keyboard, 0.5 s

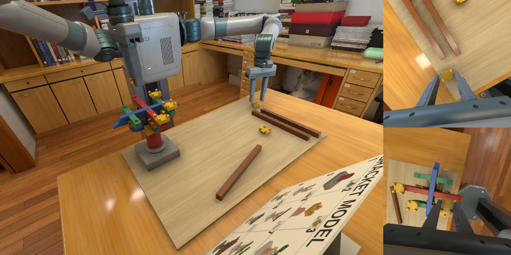R -192 199 584, 1 100 1, -60 0 80, 34. L 297 426 851, 0 100 -1, -98 0 -19, 46. Base. Camera 1223, -4 56 83, 100 7 0

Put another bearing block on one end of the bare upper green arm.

R> a33 f37 s28 e2 x6
